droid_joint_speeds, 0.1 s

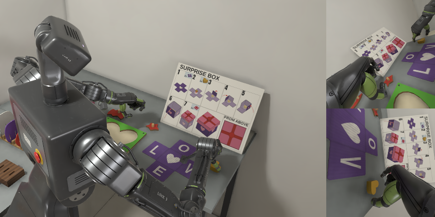R joints 34 26 -39 88 32 -56 -34, 591 -149 42, 43 -27 -86, 51 86 -2, 48, tips 15 3 124, 15 90 125, 7 43 74, -10 40 66, -21 39 60. L joints 29 73 -58 121 2 -23 73, 465 229 110, 39 -25 -89, -83 31 -46, 22, tips 16 -21 106, 17 -73 107, 6 -43 75, -10 -40 66, -21 -39 59. Torso joints 454. Base. Camera -274 -783 1040, 54 61 -58, 77 -63 5

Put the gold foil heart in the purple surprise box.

[-0.02, -0.02, -0.05, -0.18, 0.10, 0.19, -0.19, 0.50, 0.000, 0.000, 0.000, 0.000, 0.000, 0.000, 0.000, 0.000, 0.000, 0.000, 0.000, 0.000, 0.000, 0.000, 0.000, 0.00, 0.00, 0.00, 0.00, 0.00, 0.00, 0.00, 0.77, 0.000, 0.000, 0.000, 0.000, 0.000, 0.000, 0.000, 0.000, 0.000, 0.000, 0.000, 0.000, 0.000, 0.000, 0.000, 0.000, 0.000, 0.000, 0.00]
